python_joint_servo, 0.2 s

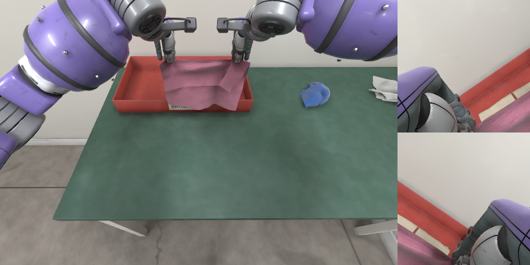R joints 117 40 -95 106 48 -70 75, 593 -106 281, 20 0 -98, 98 0 20, 0, tips 14 40 124, 22 50 125, 3 47 125, -12 47 121. L joints 87 29 -56 105 31 -90 55, 593 81 281, 20 0 -98, -98 0 -20, 0, tips 15 -40 124, 22 -50 126, 5 -49 126, -13 -47 122. Torso joints 470. Base. Head 0 54. Camera 140 0 549, 59 0 -81, 0 -100 0
right.servo_j([2.041, 0.700, -1.658, 1.851, 0.832, -1.228, 1.311])
right.gripper.move(0.000)
right.move_thumb(0.014, 0.040, 0.124)
right.move_index(0.022, 0.050, 0.125)
right.move_middle(0.003, 0.047, 0.125)
right.move_ring(-0.012, 0.047, 0.121)
left.servo_j([1.518, 0.509, -0.975, 1.826, 0.534, -1.576, 0.968])
left.gripper.move(0.000)
left.move_thumb(0.015, -0.040, 0.124)
left.move_index(0.022, -0.050, 0.126)
left.move_middle(0.005, -0.049, 0.126)
left.move_ring(-0.013, -0.047, 0.122)
torso.move(0.470)
base.move(0.000, 0.000, 0.000)
head.move(0.001, 0.944)

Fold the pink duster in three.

right.servo_j([2.000, 0.685, -1.666, 1.808, 0.802, -1.194, 1.307])
right.move_thumb(0.021, 0.077, 0.103)
right.move_index(0.018, 0.027, 0.114)
right.move_middle(0.005, 0.035, 0.118)
left.servo_j([1.489, 0.500, -0.989, 1.782, 0.508, -1.525, 0.960])
left.move_thumb(0.020, -0.079, 0.103)
left.move_index(0.018, -0.026, 0.113)
left.move_middle(0.005, -0.037, 0.118)
head.move(-0.001, 0.944)
